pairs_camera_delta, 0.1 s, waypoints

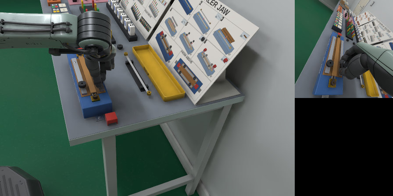R -153 -58 763, -6 73 68, -5 -68 73, 14, tips 19 41 148, 31 73 150, 8 75 149, -13 52 68. Base. Camera 1361, 7 -73 -68

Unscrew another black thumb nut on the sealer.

position x=+2 y=+0 z=+0 rotation rx=+1.8 ry=-21.9 rz=-20.1 grip=-14 thumb thumb_x=+0 thumb_y=+11 thumb_z=-3 index index_x=-1 index_y=-7 index_z=-2 middle middle_x=+0 middle_y=-6 middle_z=-2 ring ring_x=+0 ring_y=+0 ring_z=-1 | base forward=-1 left=+0 turn_left=+0.0
